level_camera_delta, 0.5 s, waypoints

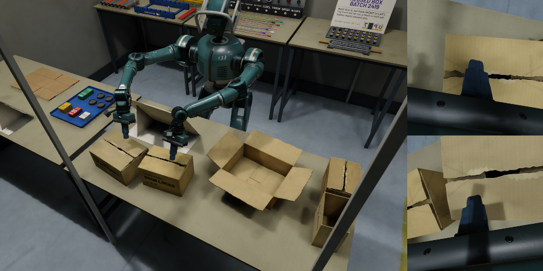R -433 970 1031, -2 90 -43, -85 21 48, 0. L -186 968 875, -22 88 -43, -86 3 51, 0. Base. Camera 1170, -3 69 72, 100 4 0

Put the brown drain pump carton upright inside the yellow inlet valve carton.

R500500500500500500501 L500500500500500500501 B500427493
